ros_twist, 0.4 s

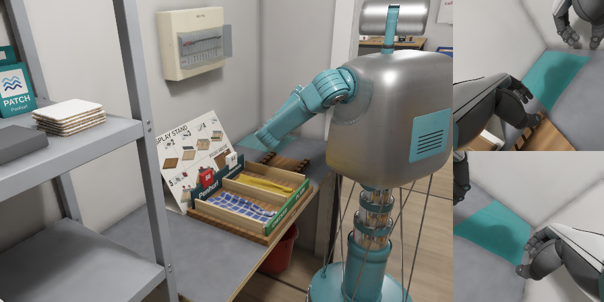R 568 -51 136, -1 0 -100, 95 30 -1, 36, tips 15 21 124, 21 72 125, 4 72 126. L 480 112 135, -1 0 -100, -97 -26 1, 36, tips 15 -21 124, 21 -73 125, 4 -72 125. Base. Camera -768 1005 742, 82 -39 -42, -45 -89 -4

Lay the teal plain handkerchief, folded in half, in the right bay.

right_twist: {linear: {x: 0.071, y: -0.006, z: -0.096}, angular: {x: -0.01, y: 0.00, z: 0.01}}
right_gripper: {position: 0.036}
right_thumb: {thumb_x: 0.000, thumb_y: 0.000, thumb_z: 0.000}
right_index: {index_x: 0.000, index_y: 0.000, index_z: 0.000}
right_middle: {middle_x: 0.000, middle_y: 0.000, middle_z: 0.000}
left_twist: {linear: {x: 0.069, y: -0.005, z: -0.098}, angular: {x: 0.00, y: 0.00, z: 0.00}}
left_gripper: {position: 0.036}
left_thumb: {thumb_x: 0.000, thumb_y: 0.000, thumb_z: 0.000}
left_index: {index_x: 0.000, index_y: 0.000, index_z: 0.000}
left_middle: {middle_x: 0.000, middle_y: 0.000, middle_z: 0.000}
cmd_vel: {linear: {x: 0.000, y: 0.000}, angular: {z: 0.000}}
